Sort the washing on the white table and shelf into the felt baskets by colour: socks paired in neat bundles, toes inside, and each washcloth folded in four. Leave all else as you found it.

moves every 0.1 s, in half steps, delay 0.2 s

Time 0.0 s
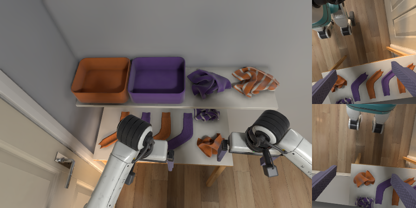C559 R555684303500600500401500512128e605637251 L480672298500600500401500512128e448641239

hold
B505500502
B518500506
B534500512
B545501516
B547501516
B540500514
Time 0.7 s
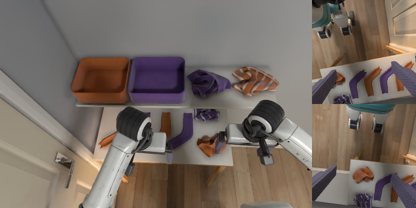C559 R554684316500600500400500509128e605637266 L478672308500600500400500509128e449641249

B526500509
B510500504
hold
hold
hold
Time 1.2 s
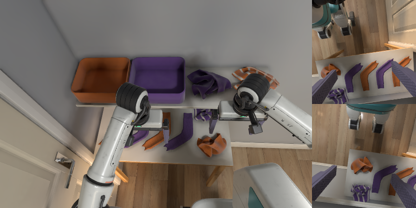C559 R552684329500600500400500506128e605638280 L477672318500600500400500506128e449641258

hold
hold
hold
hold
L497502501500498500500
L492504503500494500500
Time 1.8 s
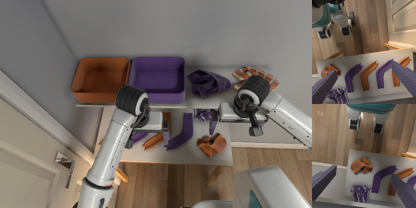C559 R552684328500600500400500506128e605637279 L477672318500600500400500506128e449641258

L483508503501486498500
L476514504502480496500
L469520505502474496500e474518494
L463524509502468496500e469522496
L457530510502462496500e468524493
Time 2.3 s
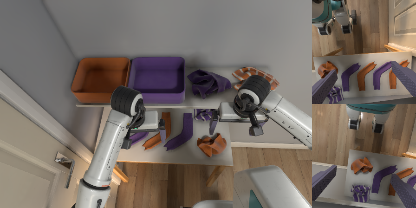C559 R552684329500600500400500506128e605638279 L472675319502600501400502494128e445643257

L452538508500456496500e464528492
L449546509500452496500e460534492
L446552510501448494500e456540490
L446560511499444493500e455546492
L446568510496442494500e454550493
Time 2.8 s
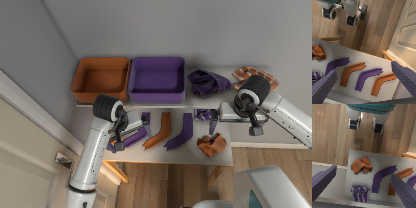C559 R552684329500600500400500506128e605637279 L460685321505600503411506454128e435652254

L448578511496440494500e456556494
L453584510495438496500e455562496
L459588511495436496500e458568500
L465594512495436497500e461572503
L473598514495438497500e465576508
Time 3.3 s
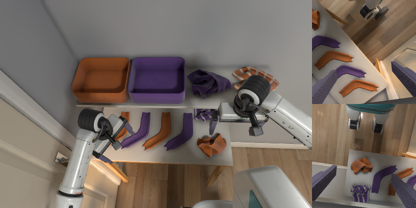C559 R552684329500600500400500506128e605637279 L446706324510599504452508413128e422669253

L481598515496438500500e469576509
L490600520497440501500e473580514
L502598523500442500500e480584519
L514592527502444501500e485584522
L524586529504446500500e491578527
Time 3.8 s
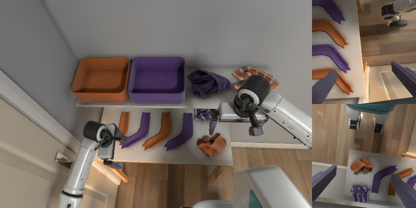C559 R552684329500600500400500506128e605637279 L440734329508599506509505401128e414691256

L537580534507448499500e497580530
L549572537508450497500e502582537
L556562540512454494500e508572535
L561550543515456492500e514566536
L567540541516458490500e519568538
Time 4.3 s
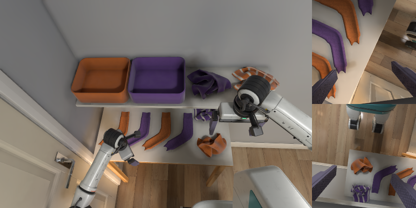C559 R552684329500600500400500506128e605638279 L450757338505599515556510418128e414713265

L570528543519460489500e522560537
L570518543520462490500e521552535
L569508542521466488500
L568498539520468485500
L562490537521470484500
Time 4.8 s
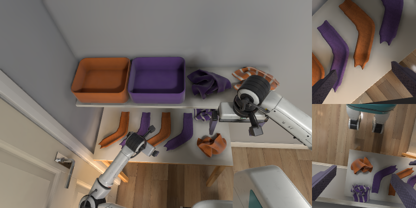C559 R552684329500600500400500506128e605637279 L469765350504594533584515447128e420730276

L557486534521472484500
L552482530521476484500
L545478526519478485500e520518523
L541478522516482485500
L533478518515486487500
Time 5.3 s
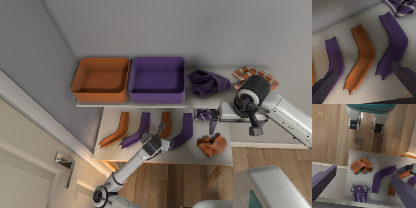C559 R552684329500600500400500506128e605637279 L485762360506585553596509474128e428739285

L527482513512488488500
L520486510509490491500
L514490507507494495500
L507494503504498497500
L502498501501500498500
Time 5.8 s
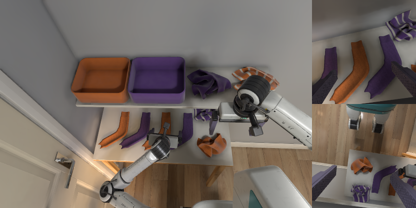C559 R552684329500600500400500506128e605637279 L493757364507577563599501487128e432742288

hold
hold
L507510508500500500496
L515522519502500501488
L525534527
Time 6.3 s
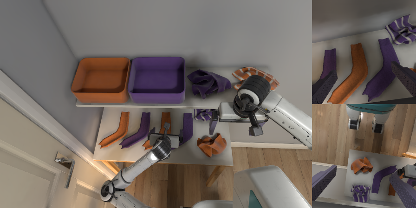C559 R552684329500600500400500506128e605637279 L493756364508577564599500488128e432743289

L528540534503500499481
L531542537
L531542537503500499491
L533540538
L533538538503500499491
